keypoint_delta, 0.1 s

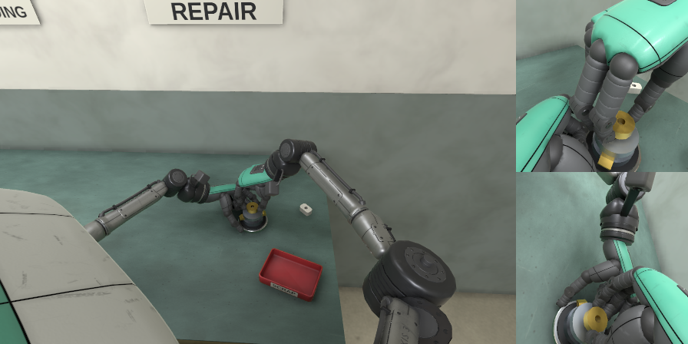R -26 622 577, 0 100 0, -92 0 40, 24, tips 16 28 124, 24 67 125, 6 65 125, -10 40 63, -21 40 57. L -38 673 580, 57 71 -42, -59 0 -81, 47, tips 16 -6 124, 15 -91 125, 6 -45 63, -10 -43 56, -22 -42 51. Base. Camera 687, -1 66 75, 100 2 0

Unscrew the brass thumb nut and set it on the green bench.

R498500500490500517513500483t500512497i499491498m500494498r500500498l500500498 L500500500508500512490500488t501473497i502527499m500500501r500501500l500500500 B500500500
